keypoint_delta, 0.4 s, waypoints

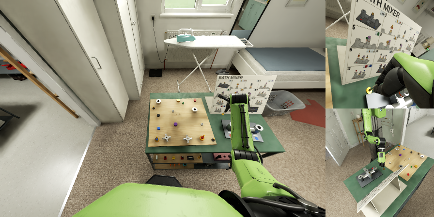R 441 600 444, 0 100 0, 72 0 69, 0, tips 15 36 125, 17 51 125, 6 44 65, -10 42 58. Base. Camera 734, 0 80 60, 100 0 0

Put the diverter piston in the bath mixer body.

R500500500497499497503499503t501510497i501495498m500500500r500499501 B500500390
